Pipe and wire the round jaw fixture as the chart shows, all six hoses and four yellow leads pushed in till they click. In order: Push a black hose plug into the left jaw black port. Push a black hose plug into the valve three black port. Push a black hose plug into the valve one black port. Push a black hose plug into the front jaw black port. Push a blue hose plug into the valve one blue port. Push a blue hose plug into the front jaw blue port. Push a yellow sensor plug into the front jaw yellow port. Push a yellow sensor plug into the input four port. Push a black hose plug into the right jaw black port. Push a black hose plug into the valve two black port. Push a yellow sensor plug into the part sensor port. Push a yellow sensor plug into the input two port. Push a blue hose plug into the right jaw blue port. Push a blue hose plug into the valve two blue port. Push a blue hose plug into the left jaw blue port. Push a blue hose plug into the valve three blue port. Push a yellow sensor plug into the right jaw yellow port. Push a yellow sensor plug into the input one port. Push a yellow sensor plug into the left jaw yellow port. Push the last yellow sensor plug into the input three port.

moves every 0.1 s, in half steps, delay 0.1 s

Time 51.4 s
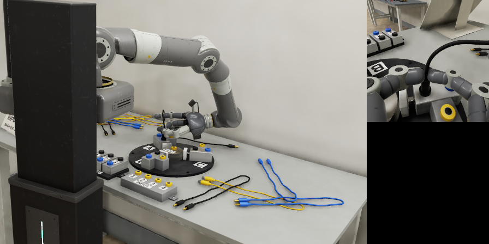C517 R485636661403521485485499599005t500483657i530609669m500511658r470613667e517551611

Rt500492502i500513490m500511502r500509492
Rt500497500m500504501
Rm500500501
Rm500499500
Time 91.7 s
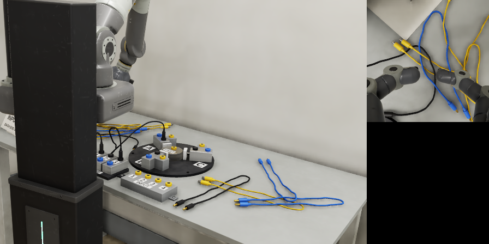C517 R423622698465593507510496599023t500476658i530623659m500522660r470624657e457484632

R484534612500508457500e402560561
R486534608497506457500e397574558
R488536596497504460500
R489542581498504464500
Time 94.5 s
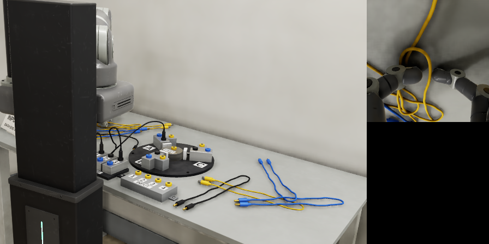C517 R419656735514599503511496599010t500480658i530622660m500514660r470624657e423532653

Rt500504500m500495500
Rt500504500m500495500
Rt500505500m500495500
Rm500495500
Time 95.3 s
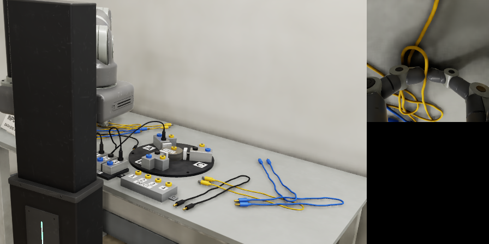C517 R419656735514599503511495599000t500484658i530621660m500507660r470624657e423532653

Rt500519489i500493506m500474480r500492506
Rt500516490i500491506r500492506
Rt500513492i500492506m500478484r500492506
Rt500515491i500492506m500476482r500492505
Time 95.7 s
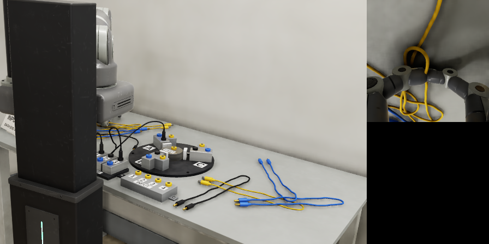C517 R419657735514599504511495599000t500488656i530616664m500505658r470614665e423532653

R500502497500500500500i500492505r500492505
Ri500492505r500492505
Ri500493505r500492505
Ri500492505r500492505
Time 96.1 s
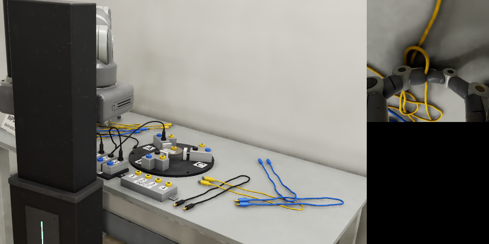C517 R419656736514599505511494599000t500488656i530613667m500505659r470605671e423531653

R502498499r500494503
R503474497497500505500i500494504
R506446495498498510500i500492505
R509422498499498514500i500493504r500497501
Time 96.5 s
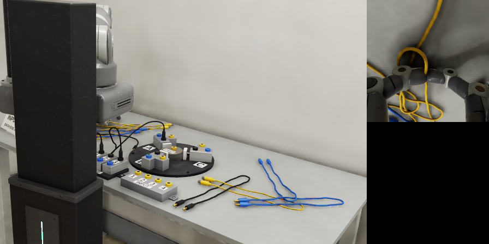C517 R419653735512599505511494599000t500488656i530607671m500505659r470598675e426525652

R509412498500500516500i500496502
R510410499500500516500i500497501
R509408498500500518500i500497501
R514406495499500520500i500496502r500499500
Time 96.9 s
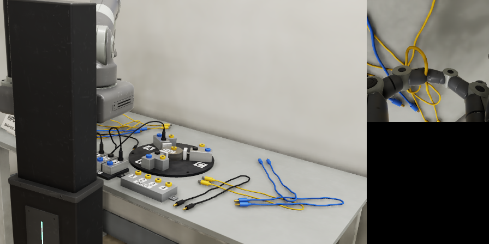C517 R420634735500600506511494599000t500488656i530601674m500505659r470595676e435509648

R519402494499500520500i500495502
R519402494499500520500
R519402494499502520500i500497501
R520404493499502520500
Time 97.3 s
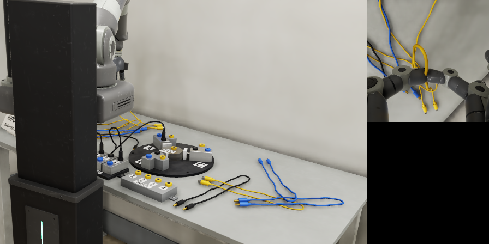C517 R424612734486599507511495599000t500488656i530595676m500505659r470594676e446496642

R520404493497500518500
R522404494499500520500
R520402496499502520500
R522402494499502520500
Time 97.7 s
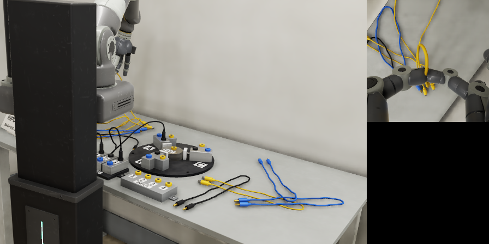C517 R428591732472596507513497599000t500488656i530595676m500505659r470594676e454487635

R520404493499500520500
R519406494499500520500
R520404496499500520500
R519412494499500520500e531494484
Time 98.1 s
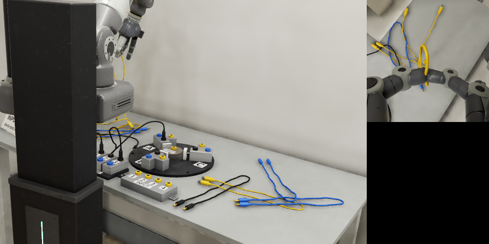C517 R432570731459591507514498599000t500488656i530595676m500505659r470594676e460482630

R516426494499502517500e528496486
R510456496
hold
Rt500514492i500499500m500477484
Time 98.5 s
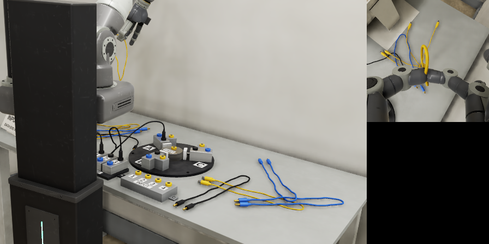C517 R434556730451587508515500599000t500488656i530595676m500505659r470594676e464481627

Rt500510494i500496501m500482488r500497501
Rt500507496i500495502m500486492r500495502
R500498500t500506497i500498501m500488494r500497501
Ri500501500r500501500
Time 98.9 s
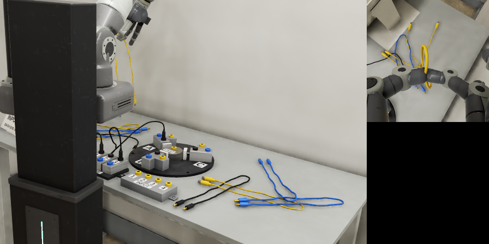C517 R434557730451587507514500599000t500487657i530591677m500505659r470591677e464481628

R500500500i500503499m500488493
Rr500503499
hold
hold
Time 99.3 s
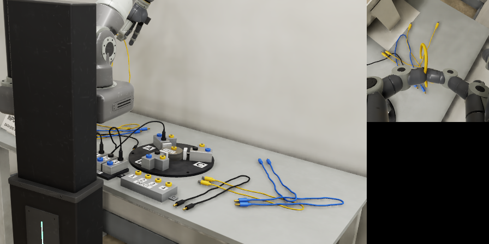C517 R434557730451587507514500599000t500487657i530593677m500505659r470593677e464481628

hold
Ri500501500r500501500
hold
hold
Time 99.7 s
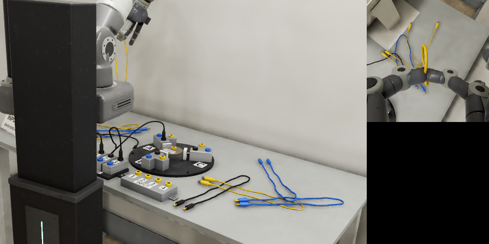C517 R434557730451587507514500599000t500487657i530594677m500505659r470594676e464481628

hold
hold
hold
hold
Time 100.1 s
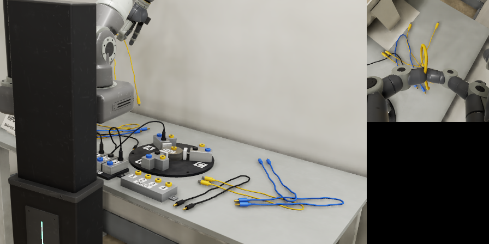C517 R434557730451587507514500599000t500487657i530594677m500505659r470595676e464481628

hold
hold
hold
hold
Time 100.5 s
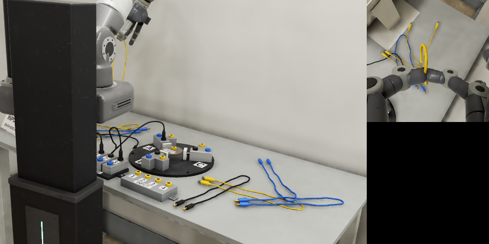C517 R434557730451587507514500599000t500487657i530594677m500505659r470595676e464481628

hold
hold
hold
hold
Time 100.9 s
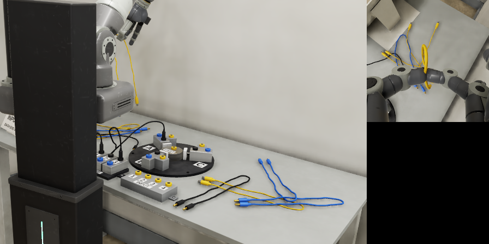C517 R434557730451587507514500599000t500487657i530594677m500505659r470595676e464481628

hold
hold
hold
hold
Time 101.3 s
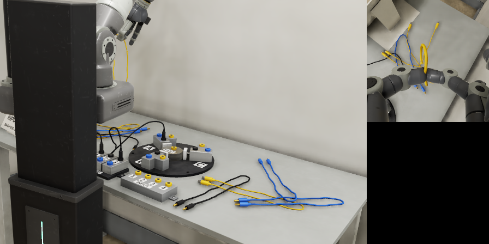C517 R434557730451587507514500599000t500487657i530594677m500505659r470595676e464481628

hold
hold
hold
hold
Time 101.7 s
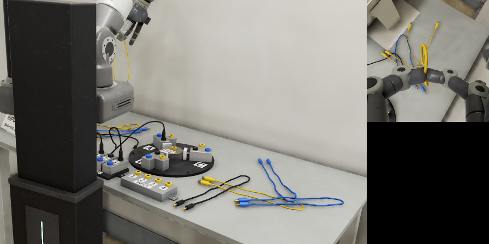C517 R434557730451587507514500599000t500487657i530594677m500505659r470595676e464481628

hold
hold
hold
hold
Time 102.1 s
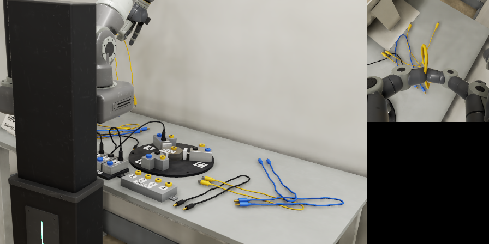C517 R434557730451587507514500599000t500487657i530594677m500505659r470595676e464481628

hold
hold
hold
hold
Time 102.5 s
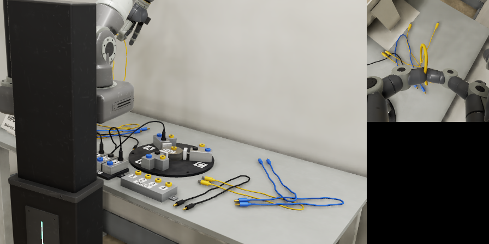C517 R434557730451587507514500599000t500487657i530594677m500505659r470595676e464481628

hold
hold
hold
hold
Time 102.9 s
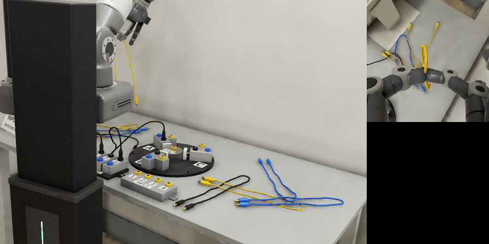C517 R434557730451587507514500599000t500487657i530594677m500505659r470595676e464481628

hold
hold
hold
hold
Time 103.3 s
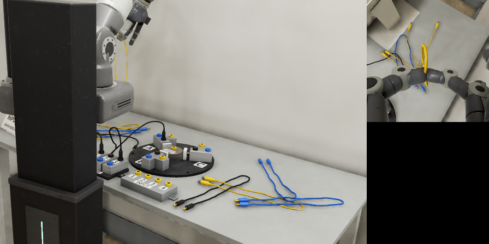C517 R434557730451587507514500599000t500487657i530594677m500505659r470595676e464481628

hold
hold
hold
hold
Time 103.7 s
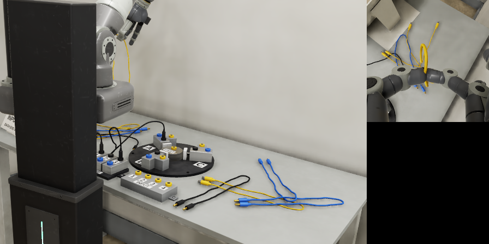C517 R434557730451587507514500599000t500487657i530594677m500505659r470595676e464481628

hold
hold
hold
hold
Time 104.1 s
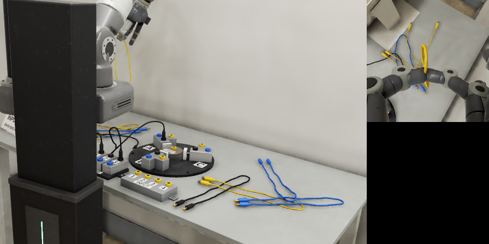C517 R434557730451587507514500599000t500487657i530594677m500505659r470595676e464481628

hold
hold
hold
hold
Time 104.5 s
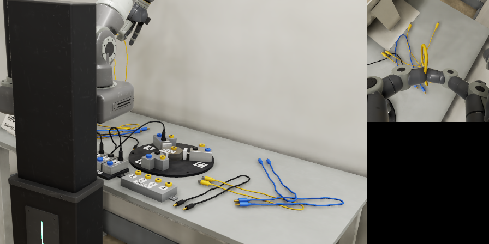C517 R434557730451587507514500599000t500487657i530594677m500505659r470595676e464481628

hold
hold
hold
hold
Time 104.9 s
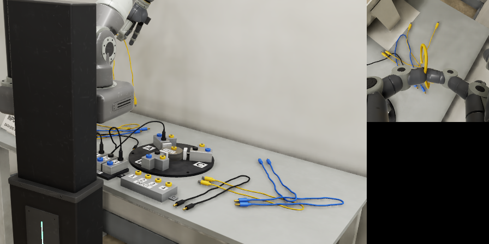C517 R434557730451587507514500599000t500487657i530594677m500505659r470595676e464481628

hold
hold
hold
hold
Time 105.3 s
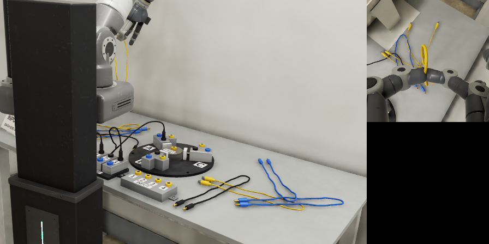C517 R434557730451587507514500599000t500487657i530594677m500505659r470595676e464481628

hold
hold
hold
R510500499500518497500
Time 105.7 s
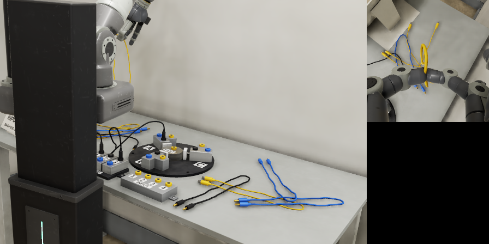C517 R434557730451587507514500599000t500487657i530594677m500505659r470595676e464481628

R520502499499538493500
R526500496496548490500t500508496m500487492
R526500496495554488500t500510495m500484490
R526504499495556488500t500512494m500482488
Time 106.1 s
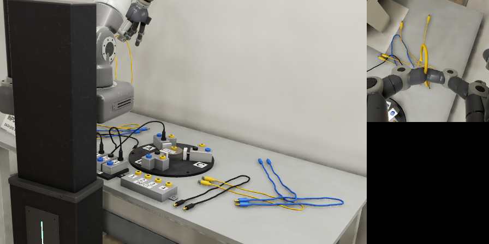C517 R439557730459590518542501591000t500487657i530594677m500505659r470595676e460472620

R527502498492554488500t500513492m500479485
R528500499491554489500t500514491m500477483
R528502499492556491500t500516490m500474481
R527504498492556491500
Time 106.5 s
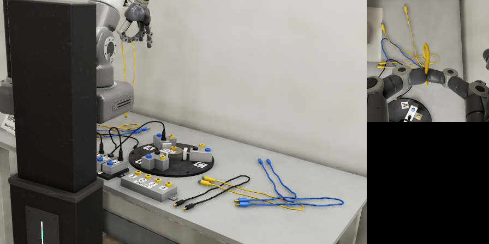C517 R445558730476593526576501565000t500488657i530594677m500505659r470595676e452467616

R527502498489556491500
R527502498488554492500
R527504500488554495500
R530506501490556498500
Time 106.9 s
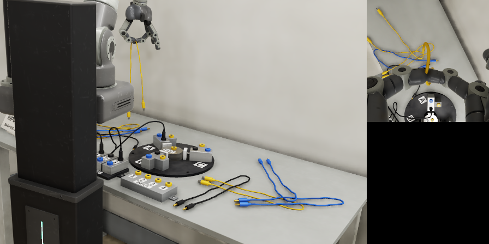C517 R452559730492596525596500527000t500488657i530594677m500505659r470595676e445467618

R531508499493556498500
R533508501496556498500
R534508502499556498500
R537510503502556499500
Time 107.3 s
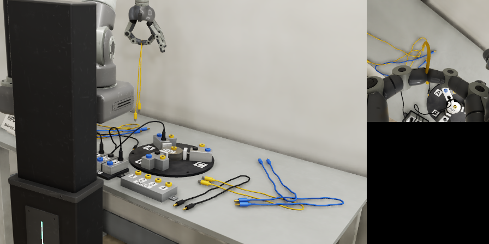C517 R459561730503598522599500484000t500488657i530594677m500505659r470595676e441469621

R538512504502558499500
R536512505502558499500
R536512505502556499500
R537512503502556499500
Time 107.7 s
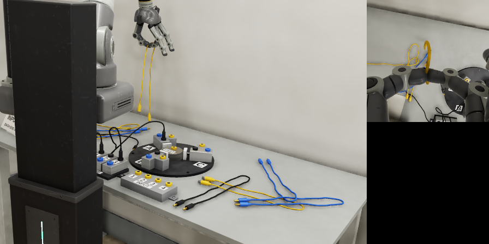C517 R468563730513597519582500443000t500488657i530594677m500505659r470595676e437472625

R537510503502556496500
R538512504502556496500
R536512505500556497500
R540514503500556497500
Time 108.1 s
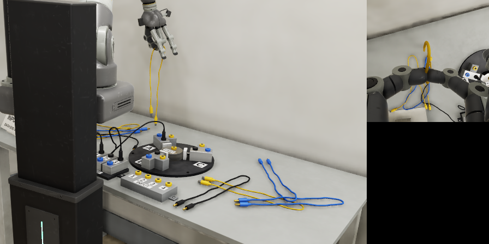C517 R476566731521597512550500413000t500488657i530594677m500505659r470595676e435479631

R544516499500556497500
R559526483502552496500
R577538467500548494500
R588546452500538494500
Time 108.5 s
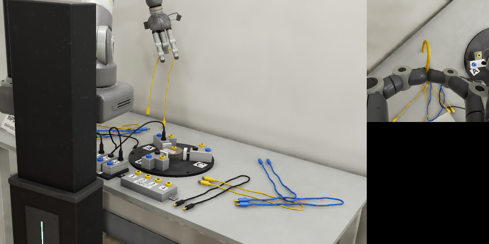C517 R488571729527596503510500401000t500488657i530594677m500505659r470595677e436486636

R590550445500528494500e527500500
R588552442500522497500
R585554442501516502500
R585558442501508504500t500514491m500476483r500499500
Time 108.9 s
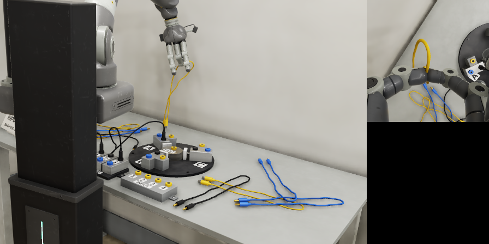C517 R507582716529596497489500401000t500488657i530594677m500505659r470595677e443486636

R583560440501504507500t500515491m500475482
R581562440502502511500t500515490m500474481
R579562442503500513500r500501500
R579564442501500513500
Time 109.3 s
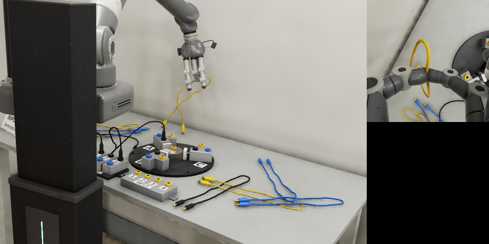C517 R525596703522598497485500401000t500488657i530594677m500505659r470593677e456488635

R576568444501500513500
R570576450502500514500t500514492m500476483r500499500
R561578455502500517500t500514491
R551582461502500517500t500515490m500474481
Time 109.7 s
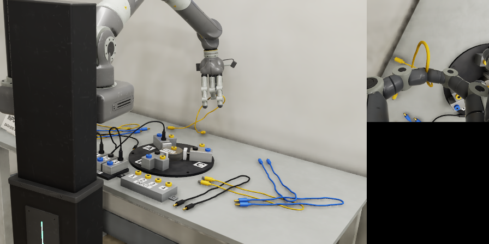C517 R541612691511599497486499401000t500488656i530594677m500505659r470594677e473496634

R545588466500500516500r500501500
R541590467499500517500
R539590469500500518500t500515491
R539588471500500516500
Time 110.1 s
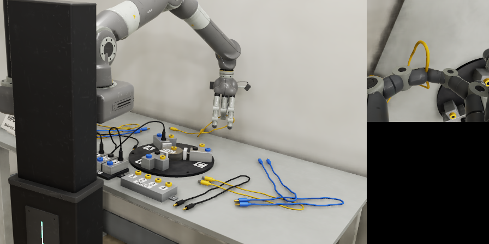C517 R551632684498600496486496401000t500488656i530594677m500505659r470595677e489513633

R531582475501502513500
R522568483501502510500
R516556488501500507500t500514492m500476483r500499500
R513550491500500506500t500511494i500497501m500481487r500497501
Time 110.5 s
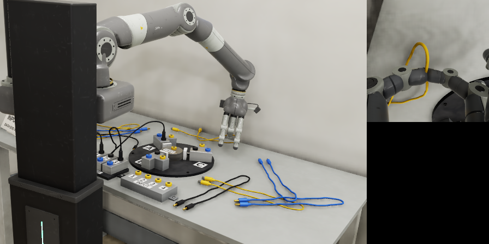C517 R557648679488599496486494401000t500488656i530594677m500505659r470595677e499530630

R509546492498500504500t500508496m500486491r500497501
R505528496t500506497i500498500m500487493r500499500
Rt500507496i500498501m500486491r500501500
Rt500509495i500499501m500483489r500502499
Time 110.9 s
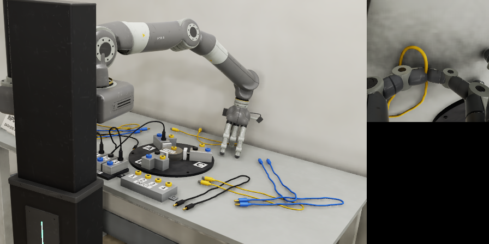C517 R558655678486599493486491401000t500488657i530595676m500506660r470592677e500538630

Rt500511494m500481487
R503510492506502500500t500513492m500477484r500501499
R509506474503510503500t500515491m500475482
R513502451500518503500t500516490m500474480e521470479
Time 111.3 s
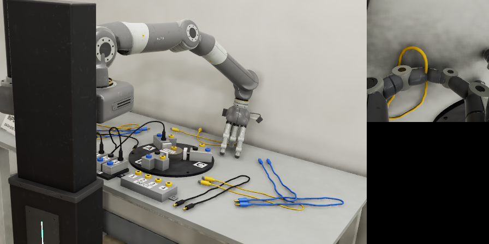C517 R558655677486599492484490402000t500488657i530596676m500505660r470594676e500538630

R517504437501524502500i500499500m500474481e521458476
R517504435506526500500
R516506436506526500500
R514506446506522500500
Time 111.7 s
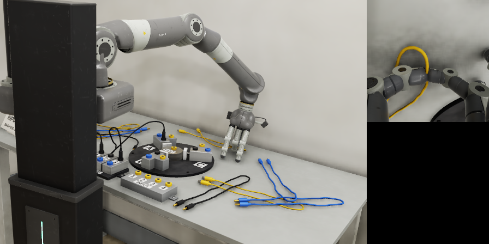C517 R562655664484599495467490406000t500488657i530596675m500506660r470594676e504530625

R508506467504514499500
R502508485
R499508496503500500500
hold
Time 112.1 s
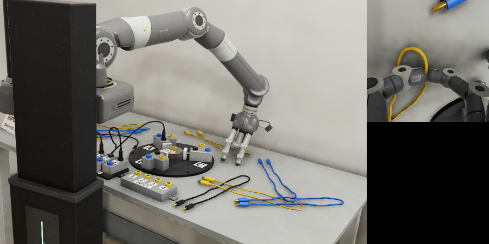C517 R563655659484599496459490409000t500488657i530596675m500506660r470594676e505528624

hold
R499506498t500515490m500475481r500501500
R499506498t500509494i500506497m500483488r500508496
Rt500497499i500519489m500501496r500520489
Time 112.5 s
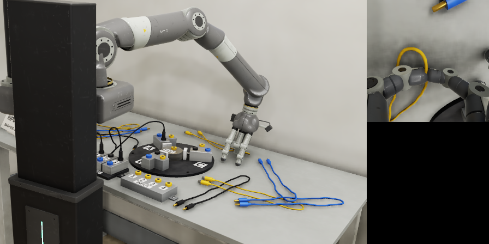C517 R563655659484599496459489409000t500488656i530596675m500506660r470595676e505528624

Rt500489502i500520489m500514500r500523486
Rt500487503i500521486m500517501r500520487
Rt500488502i500514490m500516501r500513490
Rt500494500m500507501r500507494
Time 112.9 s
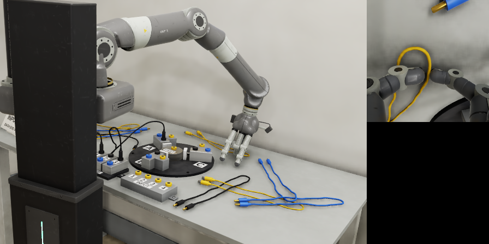C517 R563656658484599497459491409016t500479658i530620661m500519660r470620661e506527623

Rt500498500i500503497m500501500
Rt500501500
Rr500501499
Ri500504497
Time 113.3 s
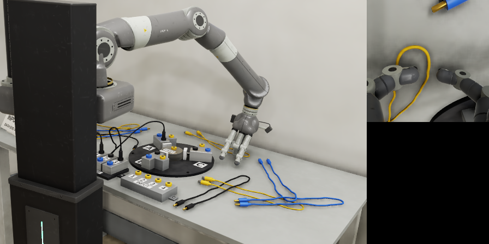C517 R563656658484599498459491409023t500476658i530622660m500522660r470624657e506527623

hold
Ri500503497
R500494500
R498466501
